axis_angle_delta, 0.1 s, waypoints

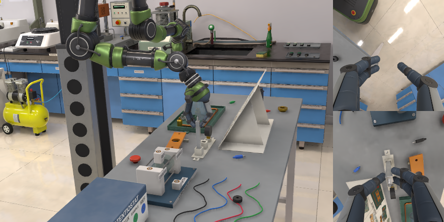R 385 -225 129, 0 1 -100, -97 24 0, 10, tips 0 -13 145, 12 14 146, -12 13 147. L 181 619 150, 0 0 -100, -47 88 0, 38, tips 0 29 145, 12 -27 146, -12 -27 147. Base. Camera 541 -1614 651, -18 93 -32, 98 17 -5

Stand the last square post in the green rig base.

right position: 0.0 0.0 1.5; gripper: 0.0; thumb: 0.0 0.3 -0.1; index: 0.0 -0.3 -0.1; middle: 0.0 -0.2 -0.1
left position: 0.0 0.1 0.0; rotation: 0.03 -0.92 0.40 0.2; gripper: 3.8; thumb: 0.0 0.0 0.0; index: 0.0 0.1 0.0; middle: 0.0 0.0 0.0
base: 0.0 0.0 0.0
